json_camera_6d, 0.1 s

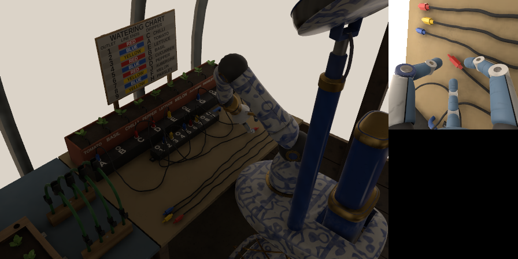R 261 -23 1629, 55 42 73, -67 74 8, 44, tips 0 -30 146, 26 15 147, -26 15 147. Base. Camera 1037, -1 -79 -62
{"arm": {"position": [0.261, -0.023, 1.629], "rotation": [0.501, 0.531, -0.683, -0.671, 0.737, 0.081], "gripper": 0.044, "thumb": [0.000, -0.030, 0.146], "index": [0.026, 0.015, 0.147], "middle": [-0.026, 0.015, 0.147]}, "base": [0.000, 0.000, 0.000]}

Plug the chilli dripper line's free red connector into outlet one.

{"arm": {"position": [0.261, -0.024, 1.629], "rotation": [0.501, 0.530, -0.684, -0.671, 0.737, 0.080], "gripper": 0.043, "thumb": [0.000, -0.029, 0.146], "index": [0.025, 0.014, 0.147], "middle": [-0.025, 0.014, 0.147]}, "base": [0.000, 0.000, 0.000]}
